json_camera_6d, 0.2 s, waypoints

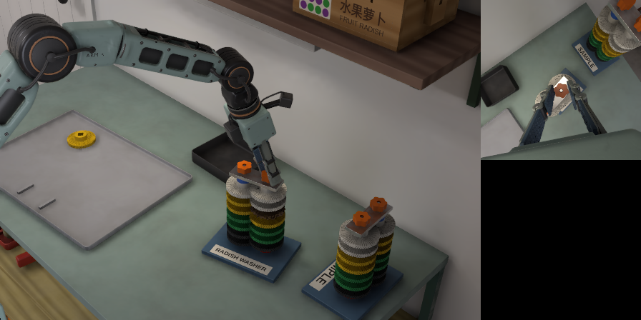R 61 22 1448, 28 68 68, 45 53 -72, 32. Base. Camera 1116, 0 -80 -59
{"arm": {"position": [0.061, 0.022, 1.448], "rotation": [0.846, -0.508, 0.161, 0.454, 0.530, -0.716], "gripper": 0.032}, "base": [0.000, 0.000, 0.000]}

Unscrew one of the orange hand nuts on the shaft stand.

{"arm": {"position": [0.062, 0.025, 1.449], "rotation": [0.720, -0.620, 0.311, 0.652, 0.451, -0.610], "gripper": 0.000}, "base": [-0.001, 0.000, 0.000]}
